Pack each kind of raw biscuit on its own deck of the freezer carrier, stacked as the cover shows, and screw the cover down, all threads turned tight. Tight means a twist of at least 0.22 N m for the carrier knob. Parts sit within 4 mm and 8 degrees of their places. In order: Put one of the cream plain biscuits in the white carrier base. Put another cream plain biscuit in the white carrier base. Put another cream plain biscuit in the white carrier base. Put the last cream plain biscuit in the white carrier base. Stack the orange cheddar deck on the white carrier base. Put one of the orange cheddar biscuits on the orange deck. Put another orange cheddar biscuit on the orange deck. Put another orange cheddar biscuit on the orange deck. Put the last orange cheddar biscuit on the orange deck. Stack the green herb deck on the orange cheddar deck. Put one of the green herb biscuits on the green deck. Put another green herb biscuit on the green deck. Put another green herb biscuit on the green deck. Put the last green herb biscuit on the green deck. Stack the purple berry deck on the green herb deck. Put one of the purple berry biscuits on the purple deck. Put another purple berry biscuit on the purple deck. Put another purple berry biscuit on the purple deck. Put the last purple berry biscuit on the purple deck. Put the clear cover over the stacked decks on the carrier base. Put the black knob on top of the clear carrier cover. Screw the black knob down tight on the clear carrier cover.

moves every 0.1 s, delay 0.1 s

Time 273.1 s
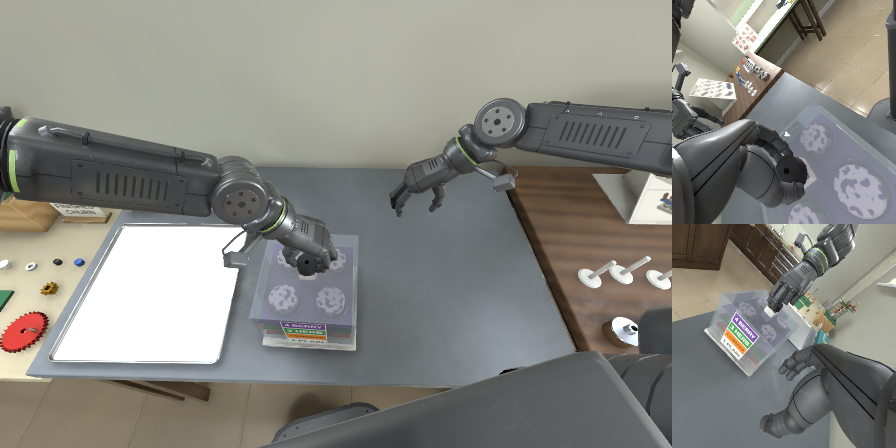C553 R538611344500600500400500494053t512506605i520572606m505572606r491534556l482532550e611546297 L487615315490599509403489521031t514485604i520443605m505441604r492464546l482465543e408538289

L497500497499563499500e514537512
L498500498499545499500
L499500498499524499500
hold
hold
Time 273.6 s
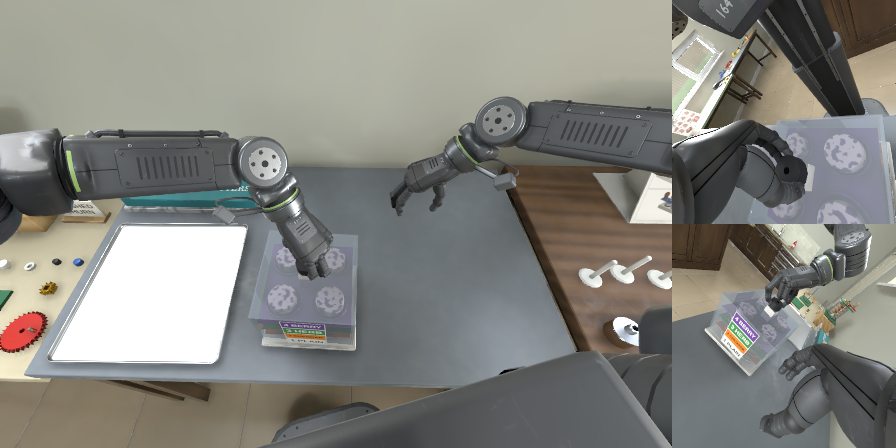C553 R538610344500600500400500494053t512506605i520572606m505572606r491534556l482532550e611546296 L486614314498599512431490572031t514485604i520443605m505441604r492464546l482465543e412547292

hold
L500500499500498500500t500484497i498508498m500506499
L500500499501492500500t500494499i499503499m500502499
L500500499501474500500t500501500i500499500m500499500e490490494
L501500500500454501500t500501500i500499500m500499500
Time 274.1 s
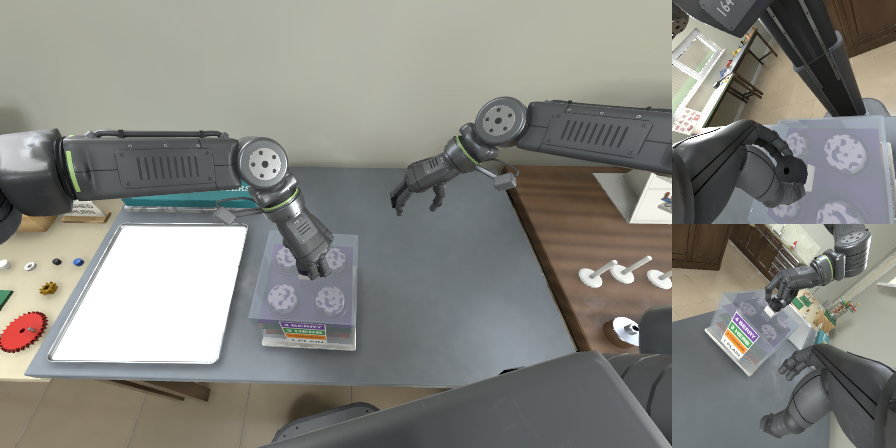C553 R538610344500600500400500494053t512506605i520572606m505572606r491534556l482532550e611546296 L486614314496599512424490564033t513486604i520442605m505441604r492464546l482465543e411546291

L501500501499440501500t500501500i500498500m500498500
L501499501498437500500t501502500i500498500m500498500e499454491
L500498501498443499500t501505500i500493500m500494500r500501501l500501501
L500498500498452499500t500504500i500490500m500493501r500501503
L500498499498458500500t499501500i499492500m500495501r500501506l500502504e531452498
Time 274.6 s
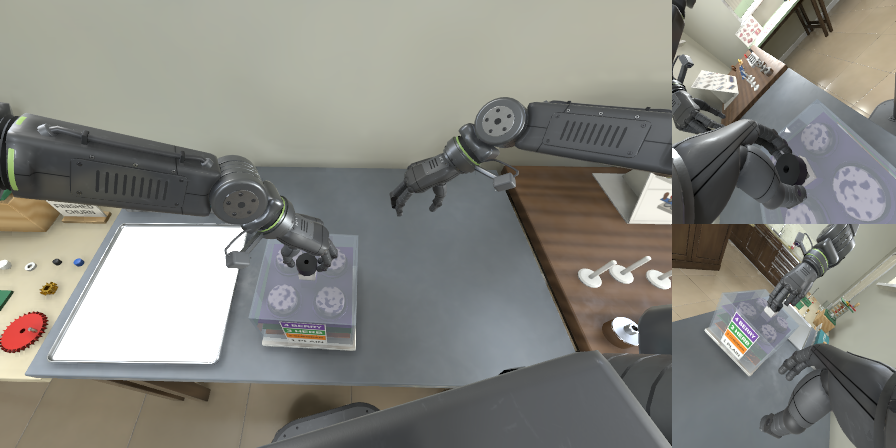C553 R538611344500600500400500494053t512506605i520572606m505572606r491534556l482532550e611546297 L486615315488599503402488485044t514491604i520435606m505435605r492465548l482465543e413526288

L500499497497456500500i499497500r500501505l500501503e509489500
L499499498497448500500l501501505
L498499501499440499500i500501500r500500502
L497498504500435498500t500499500r500500502l501501503
L499498503500433498500e508524512
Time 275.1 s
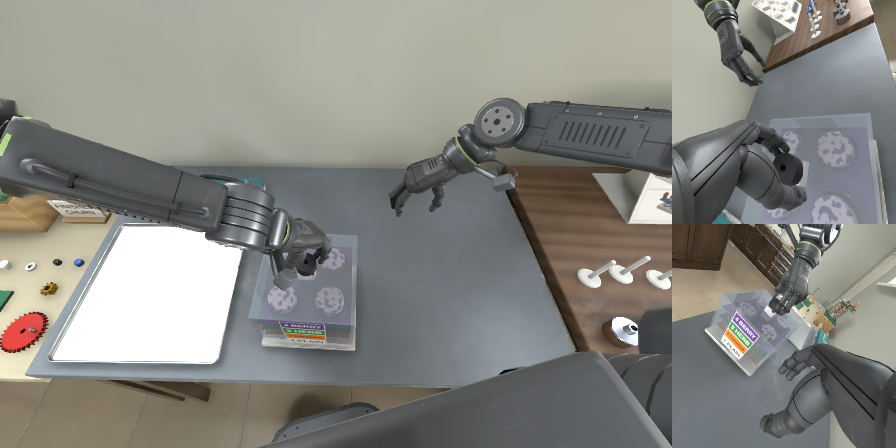C553 R538611344500600500400500494053t512506605i520572606m505572606r491534556l482532550e611546297 L486615315490599489442486420045t513490604i520432606m505433605r492466553l482467549e412530289

L500498501499433498500r500500502l500500501e522513514
L500499500499433499500e534505516
L499499499500433500500e546488514
L498500498500433501500e560471510
L497500498500433501500e559472506
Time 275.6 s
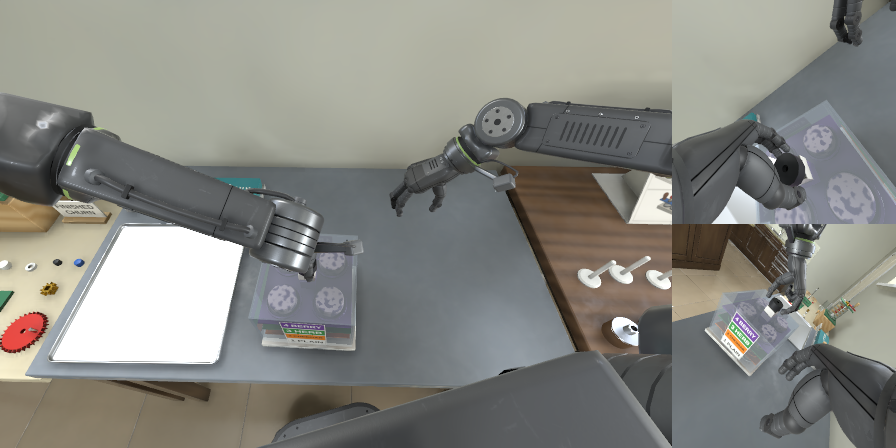C553 R538611344500600500400500494053t512506605i520572606m505572606r491534556l482532550e610546297 L486615315506599486536485408045t513489604i520432606m505433605r492466555l482467550e427529295

L498499499500445501500
L499499498500467501500
L499499498500486501500
hold
hold
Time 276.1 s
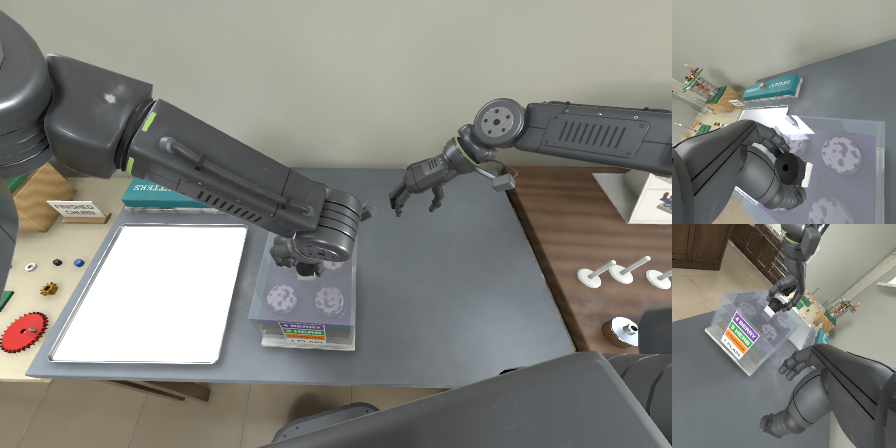C553 R538611344500600500400500494053t512506605i520572606m505572606r491534556l482532550e610546297 L486615315511599491576486436045t513489604i520432606m505433605r492466555l482467550e437525296

hold
Lt500495500i500505500m500505500
L499500499500501500500
L499500499500503500500i500505500m500505500
L499500499500504500500t500496500i500506500m500501500
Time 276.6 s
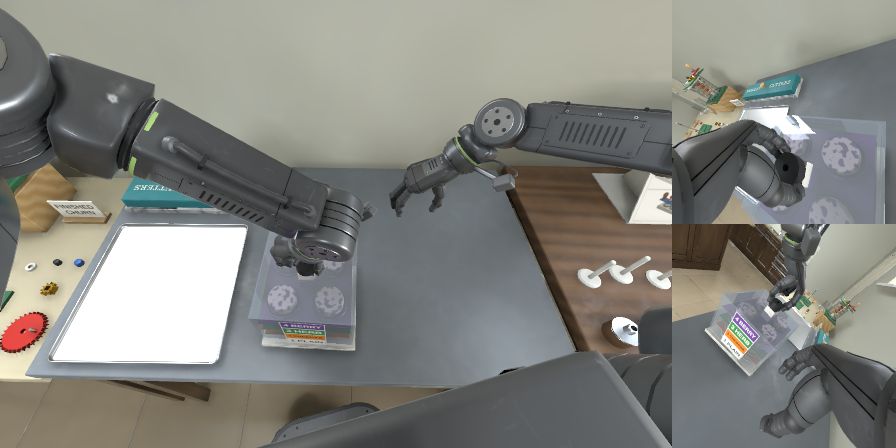C553 R538611344500600500400500494053t512506605i520572606m505572606r491534556l482532550e610546297 L486615316510599491575486435037t513485604i520436606m505436605r492466555l482467550e437525296

L499499498500507500500t500496500i500506500m500499500
L499499498500512500500i500501500m500499500e498493497
L500499498500524500500t500493499i500504499m500505499
L500499499500536500500t500485497i499509498m500509498r500500498l500500498
L500499498500551499500t501478494i499513497m500512496e468501494
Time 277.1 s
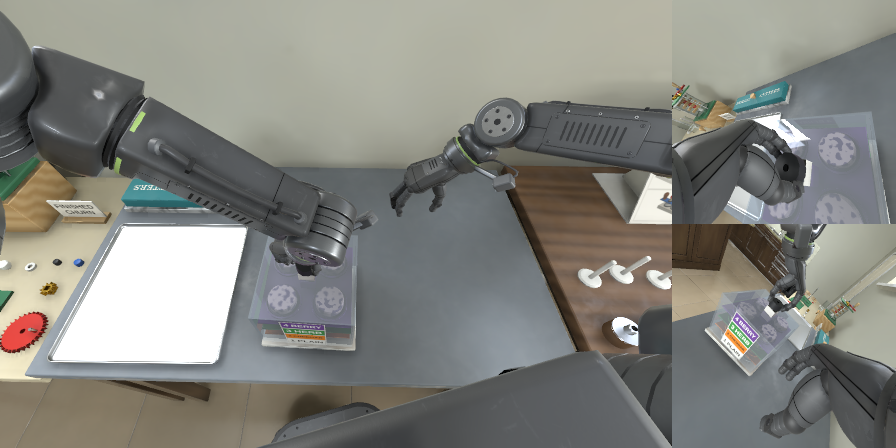C553 R538611344500600500400500494053t512506605i520572606m505572606r491534556l482532550e610546297 L486615315507599488555486418033t514483605i520438606m505437605r492466555l482467549e435523295

L501500498500563499500r500500497l501500498e445523494
L500499498500570499500t501478494i499514497m500512497l501499498e434534490
L500499498501572499500r500500498
L500499497501573499500m500512497r500500498l500500498e464503485
L500500496501572499500i498513497r500500498l500500498
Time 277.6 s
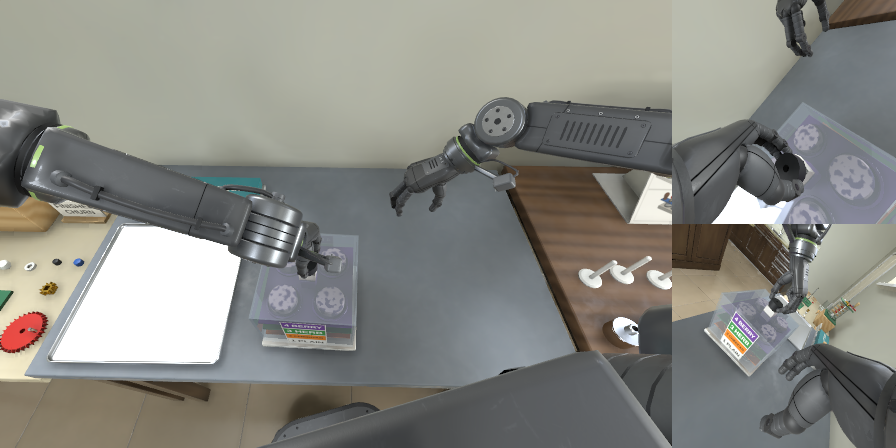C553 R538610344500600500400500494053t512506605i520572606m505572606r491534556l482532550e611546296 L486615315494599486459485410031t514482605i521439606m505438605r492466551l483466546e414530290

L500500496500565499500
L499499498501555499500r500500498l500500498
L499499499501549498500e496504499
L499499499501551499500
L498499498500556499500r500499498l500499499
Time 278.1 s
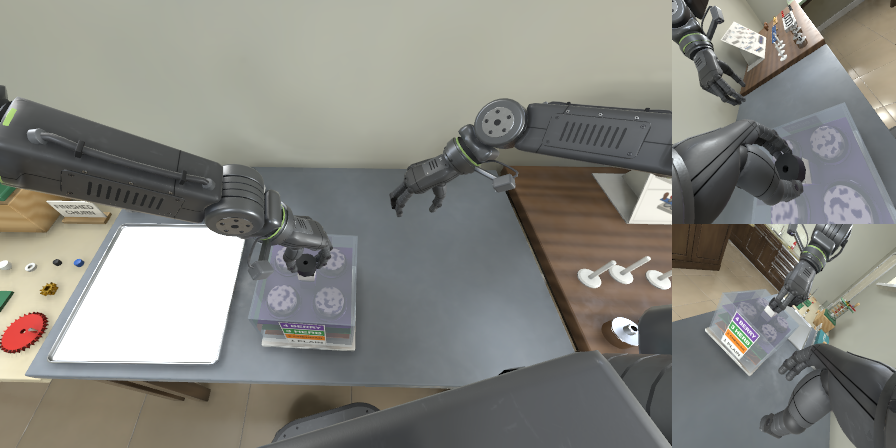C553 R538611344500600500400500494053t512506605i520572606m505572606r491534556l482532550e610546297 L486615315486599497405485473031t514482605i520440606m505439605r492466549l482467544e411528288

L498499498500562499500e491554508
L498500498500567499500
L498500498500571500500e522534516
L498500498500573500500t501478493r499499499l500499499e533519518
L498499499500561500500e534505516
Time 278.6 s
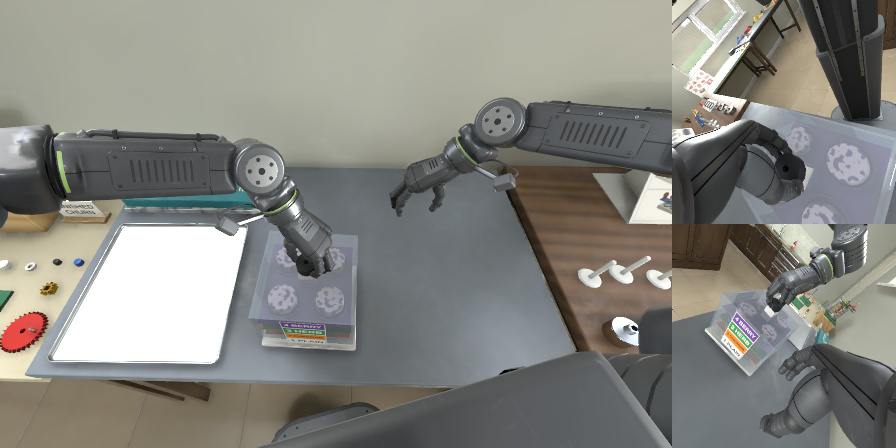C553 R538611344500600500400500494053t512506605i520572606m505572606r491534556l482532550e610546297 L485615315490599510426486566031t514482605i520440606m505439605r492465547l482465543e414546293

L499499499499537500500
L499499499500516500500
hold
hold
hold
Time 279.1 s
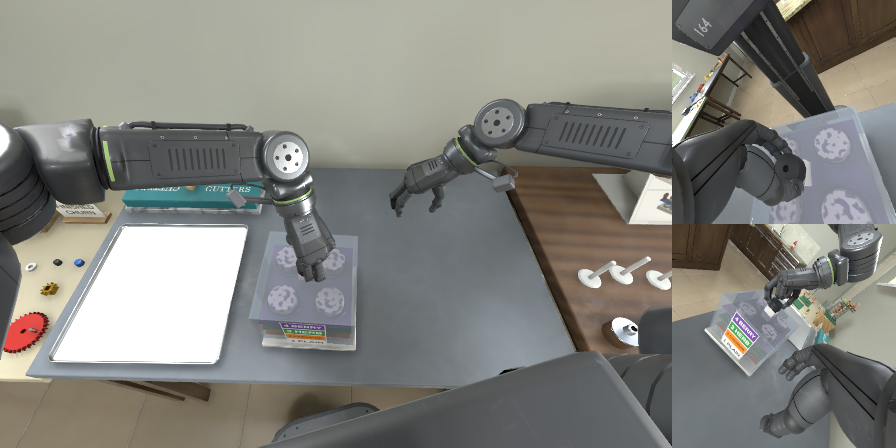C553 R538611344500600500400500494053t512506605i520572606m505572606r491534556l482532550e610546297 L486615315494599512451487586031t514482604i520440606m505439605r491464547l482465542e419546295

L499499499500498501500t500488498i499506499m500506499
L500499499500492501500t500499500i500501500m500501500e499495499
L500499499501473501500t500501500i500499500m500499500
L500500499501451500500t500501500i500498500m500498500e478486489
L500500499500436500500t500502500i500498500m500498500
L500499500500431499500t500502500i500497500m500498500e480469485
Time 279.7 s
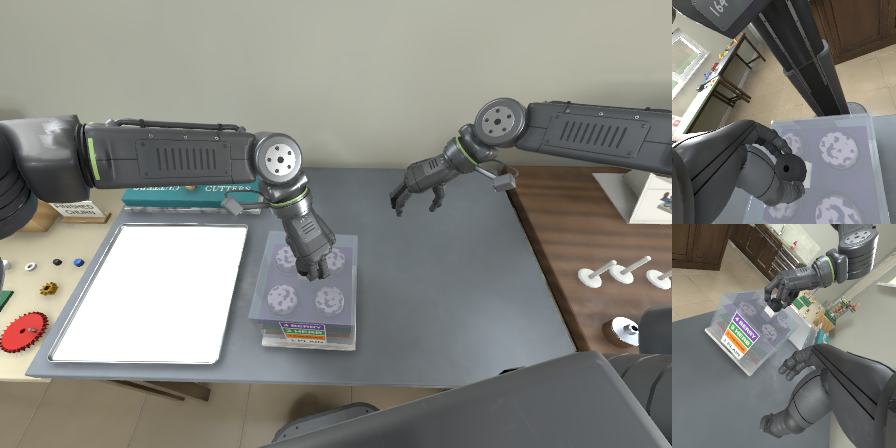C553 R538611344500600500400500494053t512506605i520572606m505572606r491534556l482532550e610546297 L486615315488599509423485562036t514485605i521437606m506436606r491464547l482465542e413541292

L500499499500431499500t500506499i499494499m500494499r500500502l500501503
L501498499500434498500t499504500m500495500r500501503l500501502e519436490
L501498498500448498500i499497500m500497500r500502506l501502505
L501498498500466498500m500501500r500501505l500501502
L500499498500479499500i500501500l501502503
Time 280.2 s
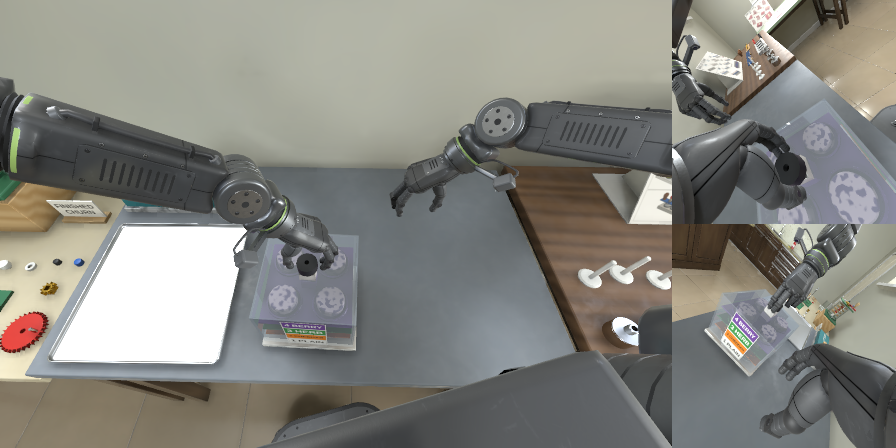C553 R538611344500600500400500494053t512506605i520572606m505572606r491534556l482532550e611546297 L486615315486599497404486474046t513490604i520431605m506431606r491466551l482466546e421517288

L499499498500484499500r500500502l501501502
L499500495498487500500r500500502l501501502e526482497
L499500496498487500500e488508501
L499500499500486500500r500500502l500500501e462526504
L498499502502485500500r500500501e461531504
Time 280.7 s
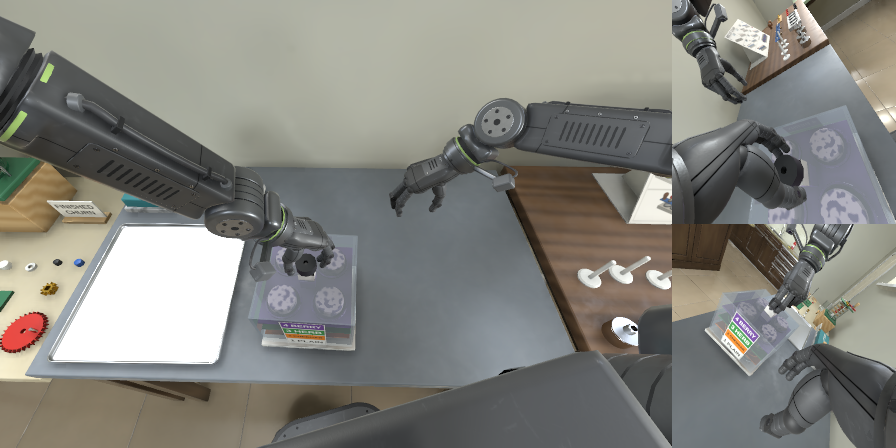C553 R537611344500600500400500494053t512506605i520572606m505572606r491534556l482532550e610546297 L486615314487599492413485454045t513490605i520432605m506432605r491466555l482468549e425513287

L498499502502485500500
L499499500501486500500l500499501e479523503
L500499499500476500500
L500500499500457500500
L499500500500440500500e498527510
